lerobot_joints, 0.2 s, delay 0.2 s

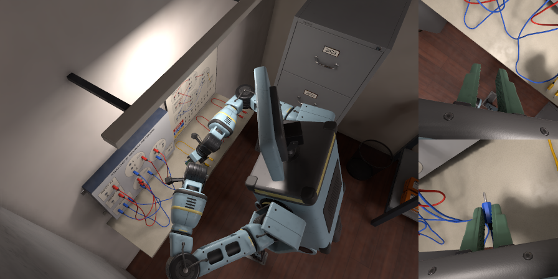R joints 111 16 -95 105 -127 69 -69, 522 49 132, 46 29 -84, -16 -90 -40, 11. L joints 131 56 -84 130 -89 99 -88, 427 245 278, 26 9 -96, 33 -94 0, 22. Torso joints 400. Base. Camera 151 576 1346, 24 -48 -84, -89 -45 1
{"right_j1.pos": 111.2, "right_j2.pos": 16.3, "right_j3.pos": -94.5, "right_j4.pos": 104.8, "right_j5.pos": -126.7, "right_j6.pos": 68.7, "right_j7.pos": -69.4, "right_grip.pos": 10, "left_j1.pos": 131.1, "left_j2.pos": 56.1, "left_j3.pos": -84.0, "left_j4.pos": 129.6, "left_j5.pos": -88.7, "left_j6.pos": 99.3, "left_j7.pos": -88.0, "left_grip.pos": 20, "t1.pos": 399.9, "forward.pos": 0.0, "left.pos": 0.0, "turn_left.pos": 0.0}

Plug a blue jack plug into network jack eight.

{"right_j1.pos": 100.5, "right_j2.pos": 27.8, "right_j3.pos": -83.1, "right_j4.pos": 116.1, "right_j5.pos": -145.8, "right_j6.pos": 47.9, "right_j7.pos": -57.1, "right_grip.pos": 0, "left_j1.pos": 131.2, "left_j2.pos": 56.0, "left_j3.pos": -84.0, "left_j4.pos": 129.4, "left_j5.pos": -88.7, "left_j6.pos": 99.3, "left_j7.pos": -87.9, "left_grip.pos": 20, "t1.pos": 399.8, "forward.pos": 0.0, "left.pos": 0.0, "turn_left.pos": 0.0}
